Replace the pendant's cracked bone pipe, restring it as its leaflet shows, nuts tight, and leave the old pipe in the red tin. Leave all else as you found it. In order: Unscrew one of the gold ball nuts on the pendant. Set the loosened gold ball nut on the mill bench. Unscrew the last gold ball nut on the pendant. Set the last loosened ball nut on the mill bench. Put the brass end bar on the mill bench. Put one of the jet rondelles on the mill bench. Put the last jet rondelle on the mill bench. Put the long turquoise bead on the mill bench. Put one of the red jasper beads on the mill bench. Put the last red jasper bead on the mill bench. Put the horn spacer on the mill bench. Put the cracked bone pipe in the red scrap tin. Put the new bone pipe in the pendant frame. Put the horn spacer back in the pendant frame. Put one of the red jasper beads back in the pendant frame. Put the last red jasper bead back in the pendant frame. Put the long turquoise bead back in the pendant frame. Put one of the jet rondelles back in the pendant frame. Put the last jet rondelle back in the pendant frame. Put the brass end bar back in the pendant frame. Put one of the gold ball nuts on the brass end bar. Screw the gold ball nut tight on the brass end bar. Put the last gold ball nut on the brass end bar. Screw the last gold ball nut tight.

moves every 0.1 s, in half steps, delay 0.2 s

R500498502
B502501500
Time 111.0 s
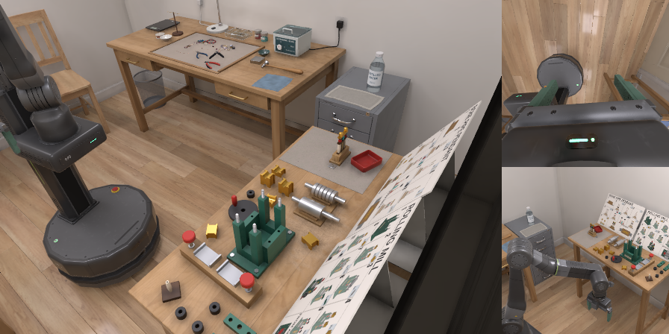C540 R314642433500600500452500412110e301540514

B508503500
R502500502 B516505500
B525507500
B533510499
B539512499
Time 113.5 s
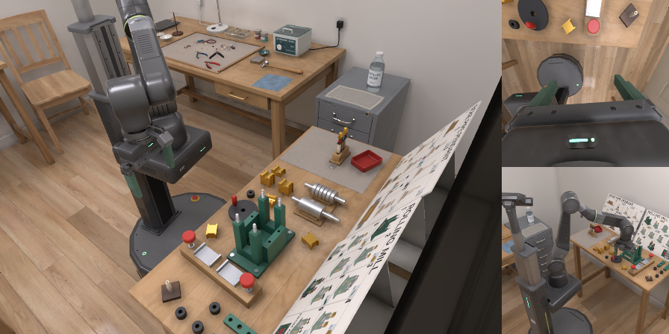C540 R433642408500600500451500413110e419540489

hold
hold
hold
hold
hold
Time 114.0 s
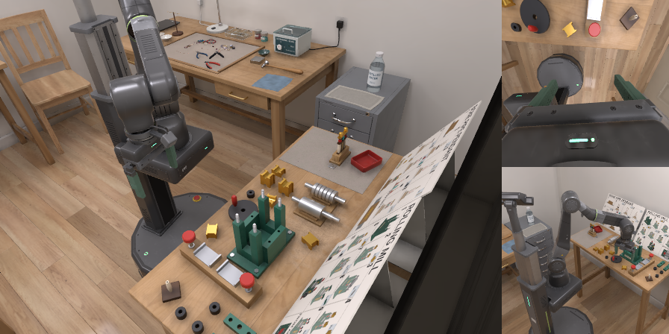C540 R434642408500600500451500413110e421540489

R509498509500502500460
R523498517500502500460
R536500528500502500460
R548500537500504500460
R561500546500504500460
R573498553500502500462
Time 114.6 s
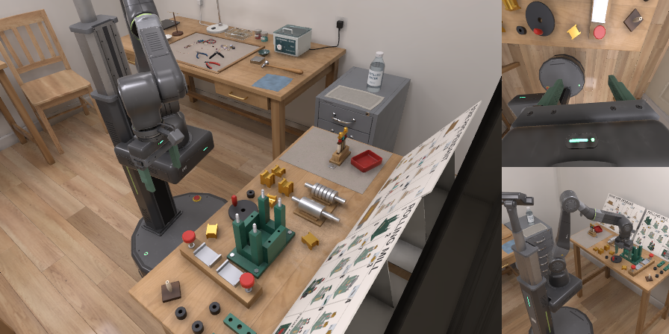C540 R438642411500600500450500414076e422539491

R577500557500502500500
R579500557
R579500557500504498500
R577500557
R577500557500502498500
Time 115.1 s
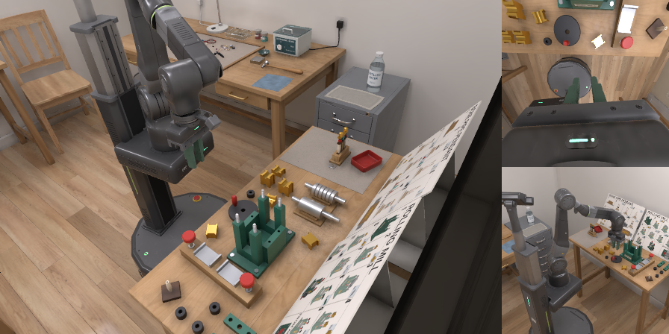C540 R460642426499600500447499415022e426538499

R579500557500502500500
R579500557502504500500
R577502555
R577502555500502498500
R577500555500504498500
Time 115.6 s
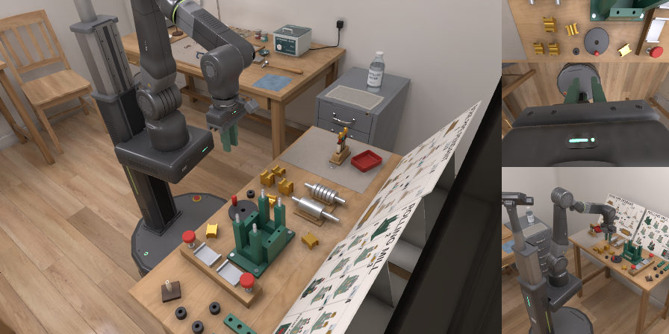C540 R480642440499600500445499417022e429538503

R579500557
R581502557
R581502557500502498500
R579502557500504498500
R579502557
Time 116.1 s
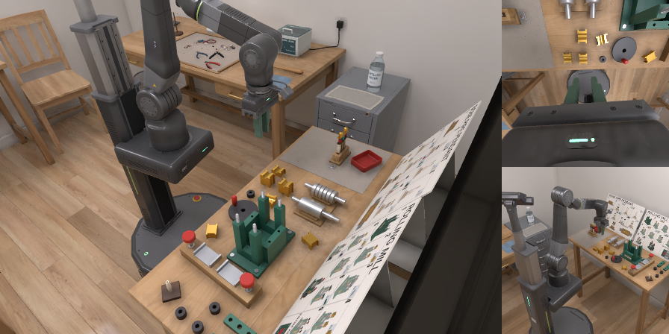C540 R504643457500600500443499418022e440540505

R581502557502504500500
R581502557
R579502557500502498500
R579502557500502498500
R577502557
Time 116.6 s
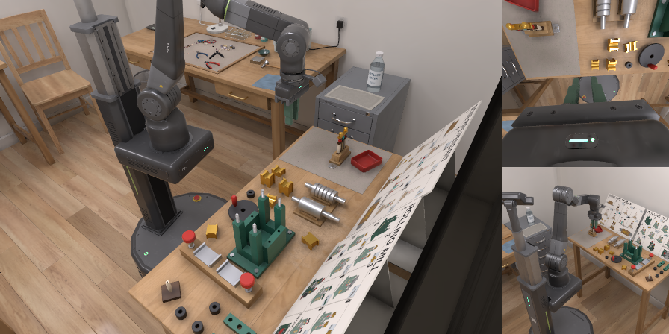C540 R524644471499600500440499420022e450543507

R575502555500504498500
R571500552500504498500
R559500544
R546500535502502500500
R531500524502504500500
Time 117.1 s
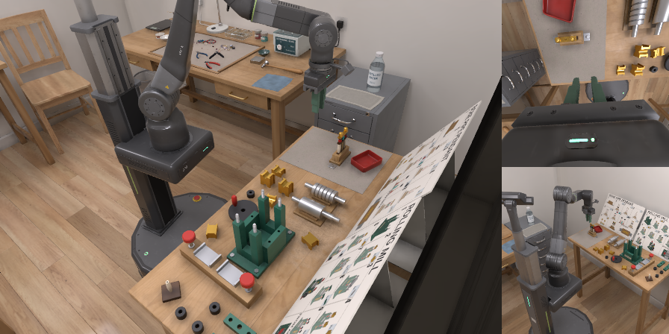C540 R547644487500600499438499422022e466551513

R519500515500504498500
R508498506
hold
hold
hold
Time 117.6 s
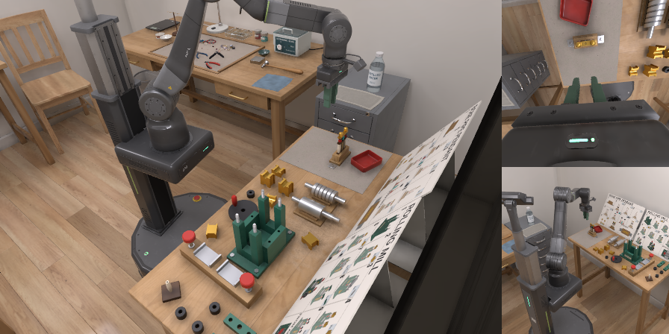C540 R554645492500600500436500423022e470553514

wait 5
R496498500
hold
hold
hold
E492502
E470507
E437514
E404521
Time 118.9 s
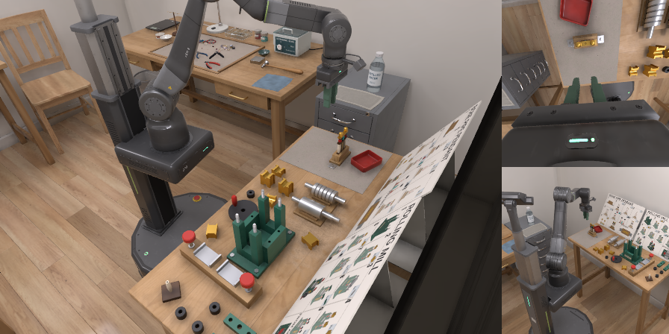C540 R554645492500600500436500423022e470553514

E379526
E369529
R498498499 E374528
E394524
E426516
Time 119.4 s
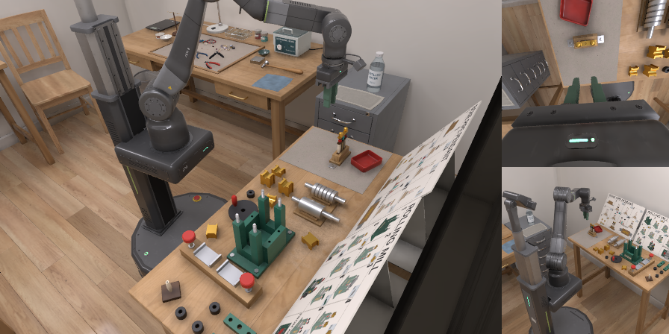C540 R554645492500600500436500423022e470553514

R497498500
hold
hold
hold
hold
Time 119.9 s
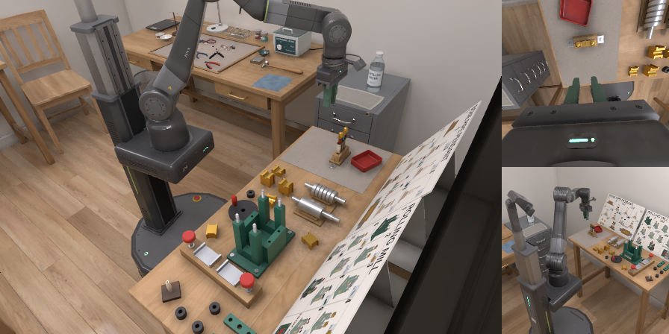C540 R554645492500600500436500423022e470553514

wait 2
R508502494500516500500
R515506489500536500500
R511506491500564500500
R501500499500588500500
R497498500500598500500
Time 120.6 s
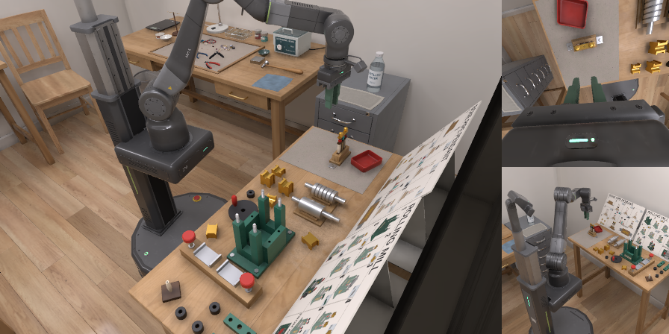C540 R556645491500600500426500432022e472554513

R497498500500600500500
R497498500499600499500
R501500499499594499500
R515510489500572500500
R533522478500550500500
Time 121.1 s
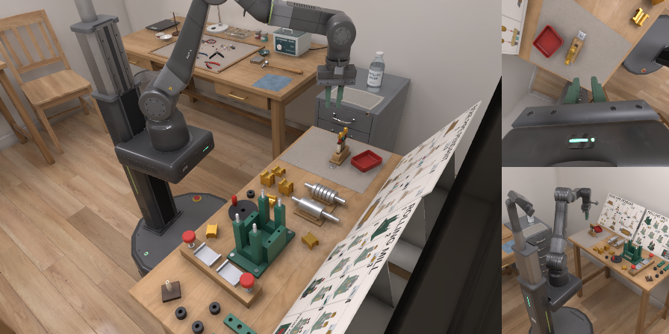C540 R556646491500600500403500524022e473555513

R541534475501540499500
R538540478501538499500
R526538483499536499500
R514532491499534499500
R504522496500522500500
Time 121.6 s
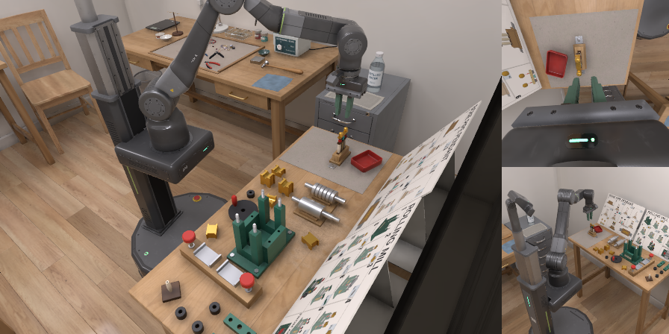C540 R565653486500600501422499563022e481562510

R500516497
R497508500
R497504500
R497500500
hold
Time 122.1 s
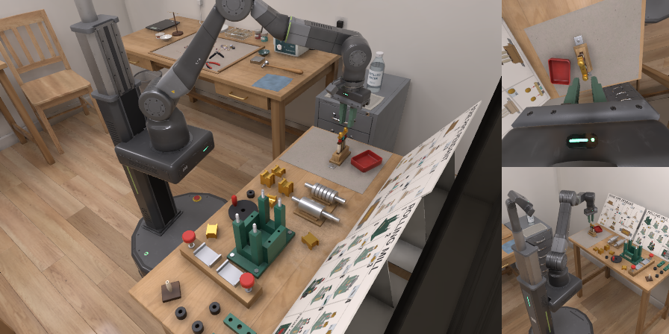C540 R567659485499600500434499575022e485565510

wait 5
R497508500
R499516499
R499520499
R499518499
R497514500
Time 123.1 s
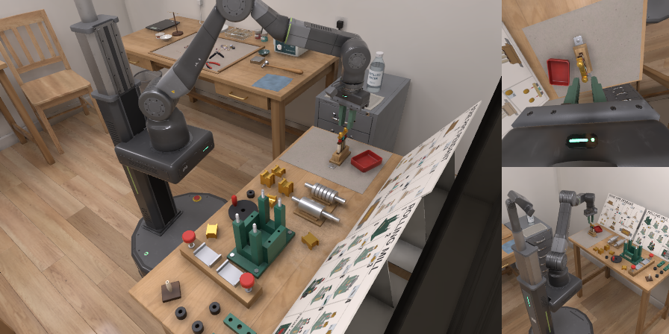C540 R567661485499600500434500575022e486566510

R497508500
hold
R499500499
hold
hold
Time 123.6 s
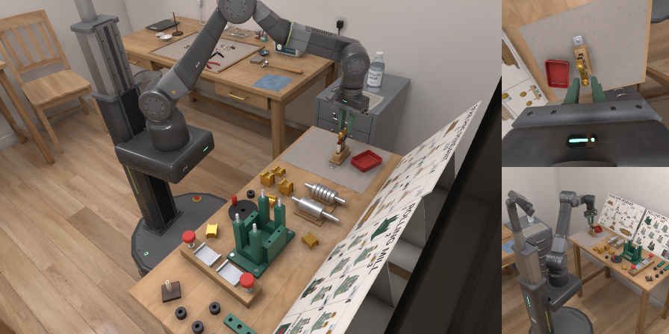C540 R567665484499600500434500575022e487567509

R497498500500500497478
hold
R497498500500500500500
hold
hold
hold
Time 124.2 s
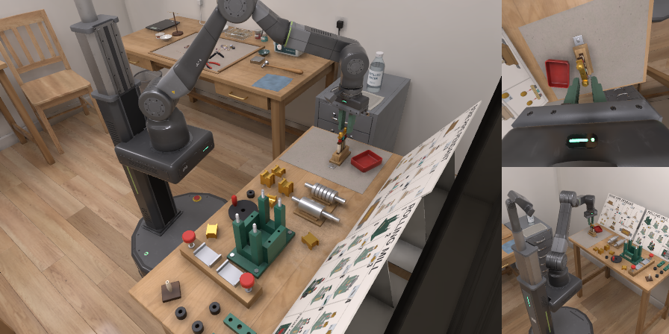C540 R567665484500600500434500575022e487567509

R497498500500492500500
R497498500500454500500
R497498500500416500500
R497498500500398500500
R497498500500394500500
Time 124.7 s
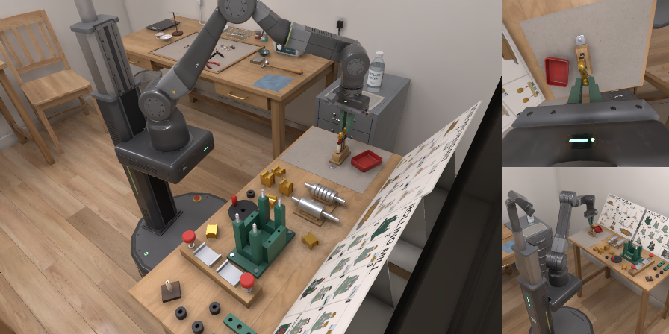C540 R567665484500600500423500564012e487567509

R497498500500394500500
R497498500501394501500
R497498500501394501500
R499498499500394500500
R499498499500394500500
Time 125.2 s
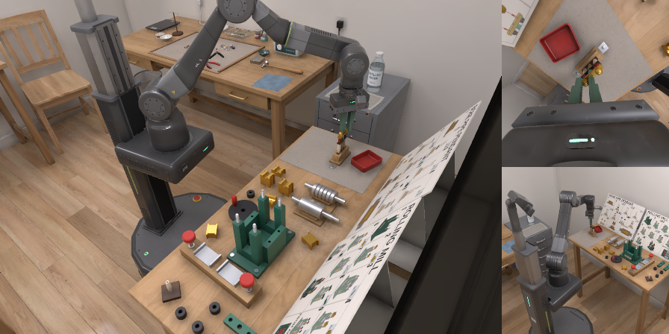C540 R567665485500600500408500461012e487567509

R497498500500396500500
R497498500500396500500
R497498500500394500500
R497500500500394500500
R497500500500394500500
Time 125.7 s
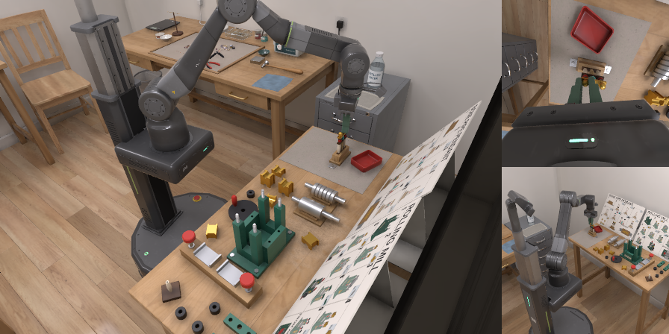C540 R567665485500600500473500404012e487567510

R497500500501394501500
R497500497501394501500
R497498497500394500500
R496500499500394500500
R497500500500394500500
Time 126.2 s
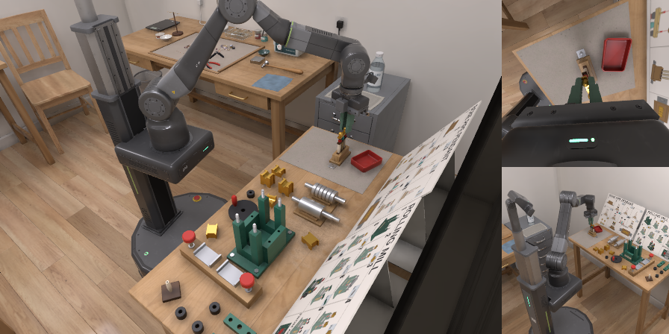C540 R567665485499600500575500433012e487567509

R497500500500396500500
R499500499500396500500
R499500499501394499500
R499500499501394499500
R497498497500394500500
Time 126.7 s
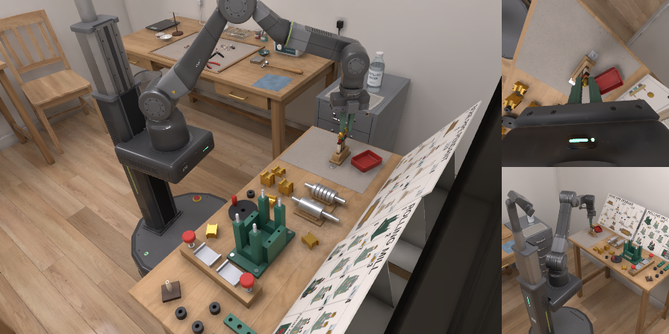C540 R567665485500600500599501517012e487567510

R496498499500394500500
R497498500500402500500
R497498500500440500500
R499498499500478500500
hold
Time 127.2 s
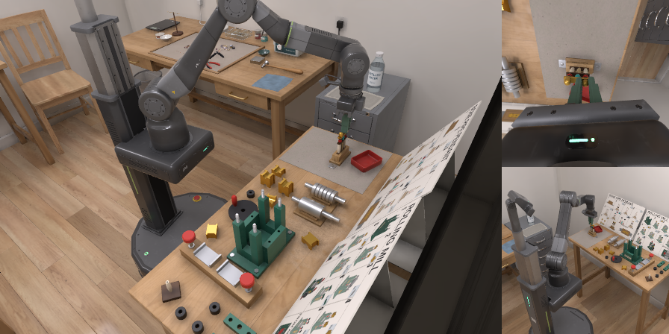C540 R567665485500600500535500594012e487567510

hold
R497498500500502500510
R497498500500500500507
hold
hold
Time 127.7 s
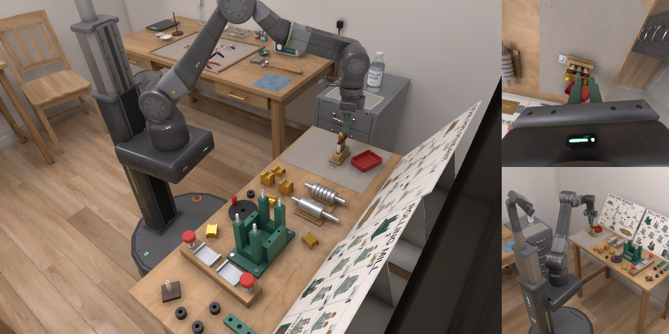C540 R567665484499600500531500595012e487567509

R499498499500508500500
R499498499500548500500
R497500500499588499500
R497498500499606499500
R497498500500610500500
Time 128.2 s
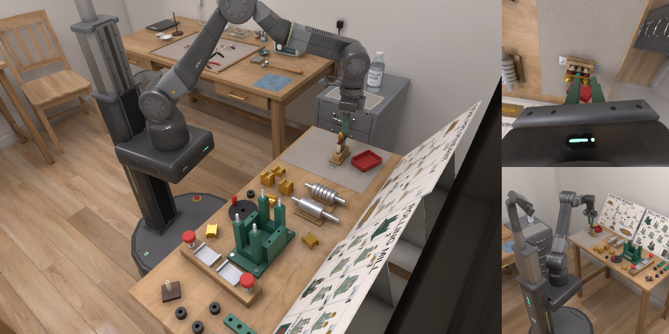C540 R567665484499600500545500589019e487567509

R499498499500610500500
R499498499500610500500
R497498500500610500500
R497498500499610499500
R497498500499610499500
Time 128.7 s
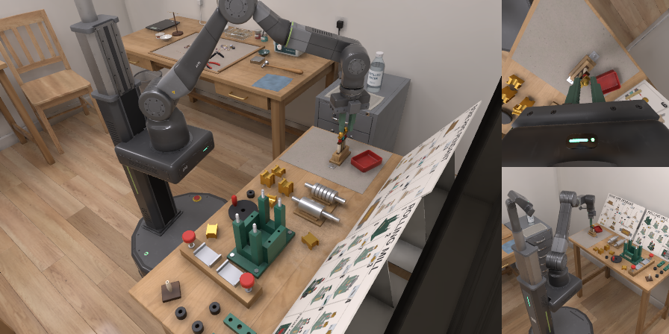C540 R567665484499600500600501507019e487567509

R497498500500610500500
R497498500500610500500
R499500499500610500500
R497498500500610500500
R497498500500610500500
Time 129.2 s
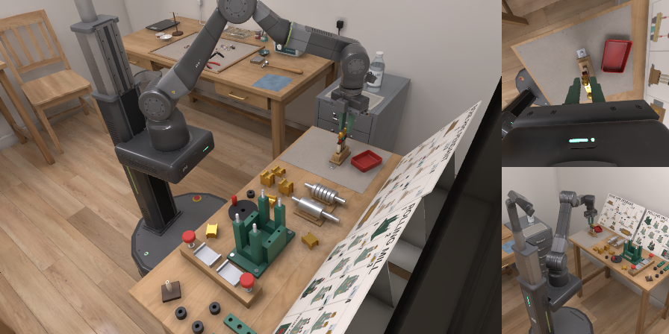C540 R567665484500600500556500417019e487567510

R497498500500608500500
R499498499500608500500
R499498499500610500500
R497498500499610499500
R497498500499610499500
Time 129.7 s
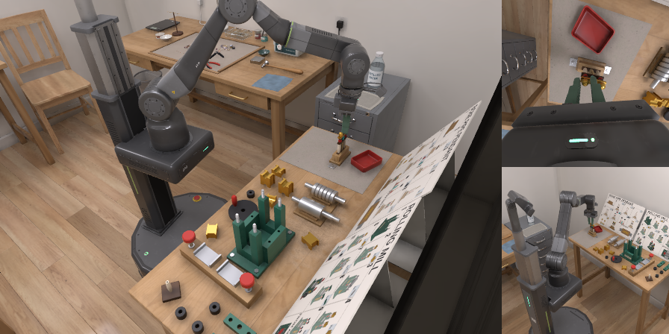C540 R567665484499600500447500415019e487567509

R497498500501610499500
R499498499501610499500
R499498499500610500500
R497498500500610500500
R497500500500610500500
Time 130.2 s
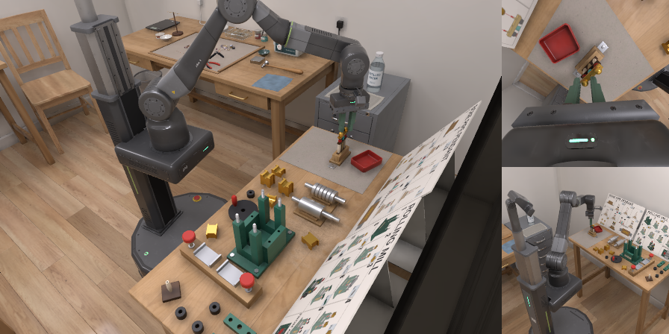C540 R567665484500600500400500493019e487567509

R497498500500610500500
R497498500500610500500
R497498500499610499500
R499498499499602499500
R499498499500562500500
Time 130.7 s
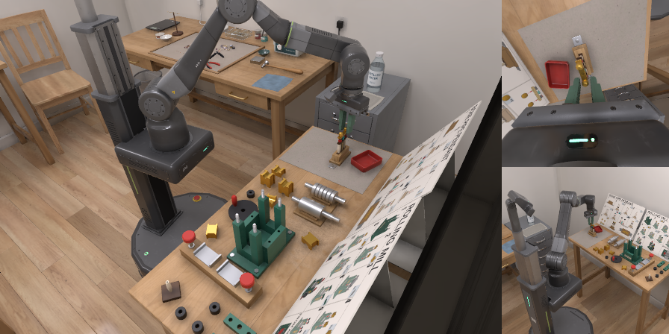C540 R567665485500600500444500583019e487567509

R497498500500522500500
hold
R497498500
R499498499500498500481
hold
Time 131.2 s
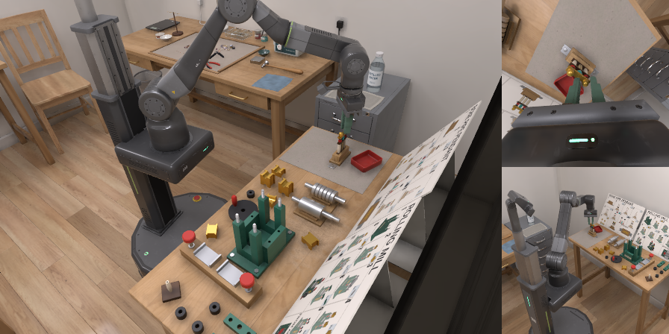C540 R567665485500600500490500600019e487567510

hold
hold
hold
hold
R497498500500494500500
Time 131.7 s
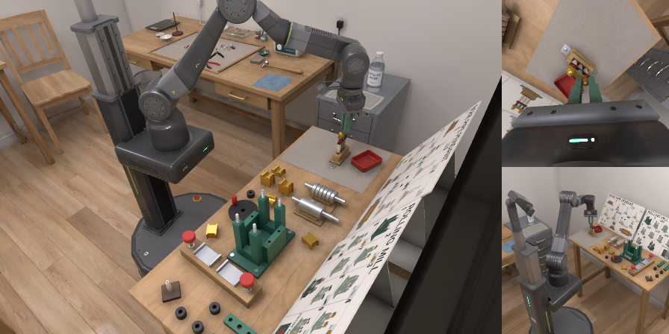C540 R567665484500600500490500599012e487567510

R497498500500454500500
R497498500500412500500
R497498500500394500500
R499498499500390500500
R499498499501390501500
R497498500501390501500
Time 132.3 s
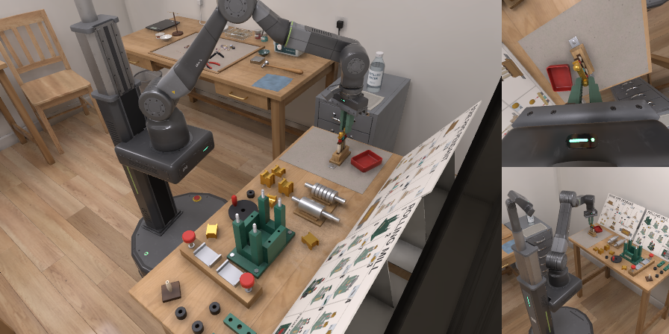C540 R567665485500600499439501579012e487567510

R497498500501390499500
R497498500501390499500
R497498500500390500500
R497500500500390500500
R497500500500390500500
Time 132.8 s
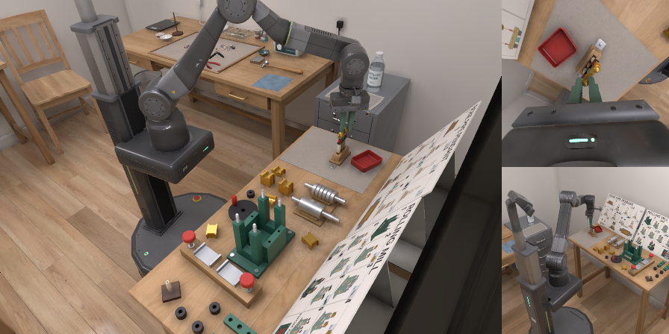C540 R567665485500600500401500487012e487567509

R496498499500392500500
R499500499500390500500
R499500499500390500500
R497500500500390500500
R496500499500390500500
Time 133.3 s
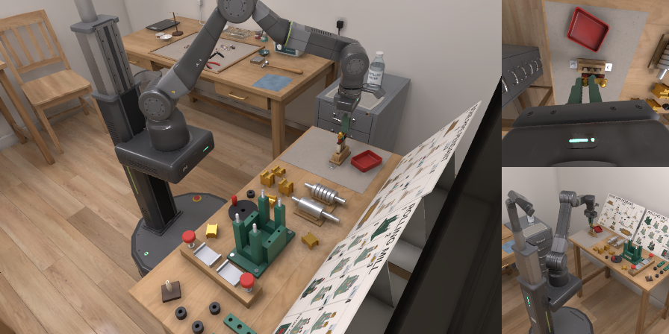C540 R567665485500600500462500408012e487567509

R496500499500390500500
R497500497500390500500
R499500499500390500500
R497500500500390500500
R497500500499390499500
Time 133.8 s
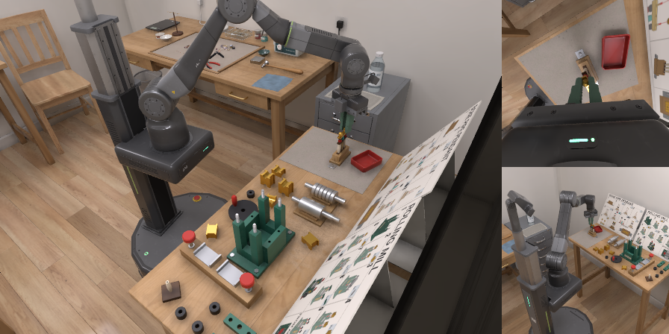C540 R567665485500600500561500421012e487567509

R496500499500390500500
R497500497500390500500
R499500499500390500500
R499500499500390500500
R497500500500390500500
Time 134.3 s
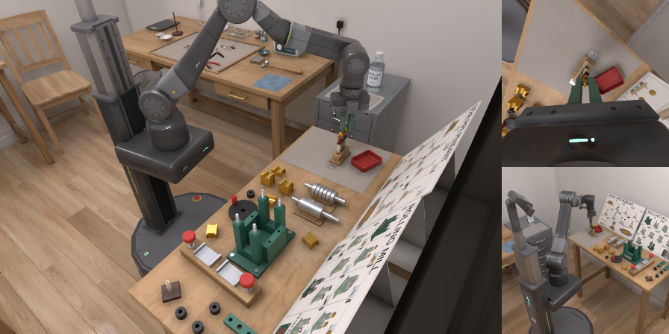C540 R567665485500600500597500524012e487567509

R496500499501392499500
R496500499501398499500
R499500499500436500500
R499500499500478500500
hold
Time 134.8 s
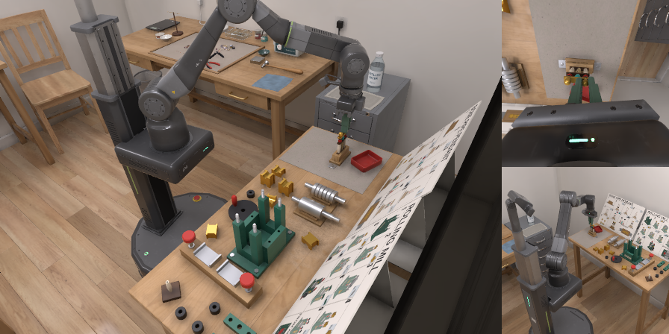C540 R567665485500600500540500591012e487567509

hold
R497500500500502500510
R497500500500502500508
hold
hold
hold
